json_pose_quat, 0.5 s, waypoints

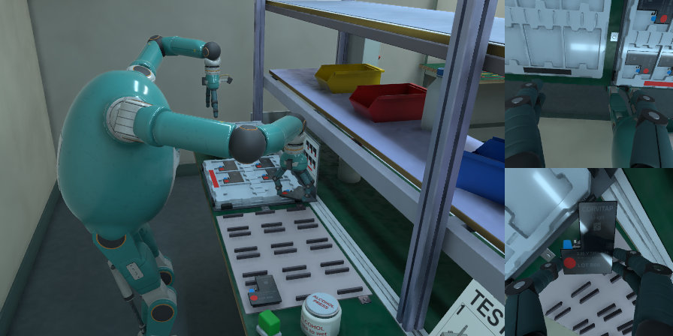R 501 -214 69, 3 -2 -100, 78 -62 3, 71, tips 0 -46 146, 12 42 146, -12 41 146. L 323 318 211, 0 1 -100, 0 -100 -1, 126, tips 0 76 146, 12 -74 147, -12 -74 147. Base. Camera 75 -1392 709, 22 89 -40, 97 -23 1
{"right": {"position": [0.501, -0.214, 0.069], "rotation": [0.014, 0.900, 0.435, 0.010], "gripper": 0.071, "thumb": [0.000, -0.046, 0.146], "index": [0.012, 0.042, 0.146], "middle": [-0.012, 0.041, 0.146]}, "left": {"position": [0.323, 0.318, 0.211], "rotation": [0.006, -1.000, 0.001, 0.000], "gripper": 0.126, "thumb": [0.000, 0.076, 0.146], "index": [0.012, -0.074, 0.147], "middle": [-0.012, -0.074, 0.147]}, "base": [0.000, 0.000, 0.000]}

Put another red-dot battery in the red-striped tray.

{"right": {"position": [0.495, -0.111, 0.063], "rotation": [0.040, 0.717, 0.696, 0.010], "gripper": 0.056, "thumb": [0.000, -0.036, 0.145], "index": [0.012, 0.034, 0.146], "middle": [-0.012, 0.033, 0.146]}, "left": {"thumb": [0.000, 0.075, 0.146], "middle": [-0.012, -0.073, 0.147]}}
